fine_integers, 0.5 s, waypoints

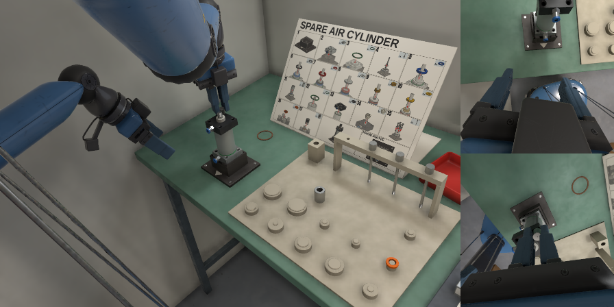R 518 160 972, 0 0 -100, 91 -41 0, 14. L 354 205 954, 46 -20 -86, -39 -92 0, 80. Base. Camera -8 -416 1431, 53 58 -61, 64 -75 -15
51793,16030,97198,-26369,-17065,1,1446,35409,20513,95432,28765,-5802,7754,8009,0,0,0

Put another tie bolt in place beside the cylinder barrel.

51710,15970,98204,-26370,-17066,9,2946,35392,20490,95446,28766,-5804,7758,8009,-6,-16,-2
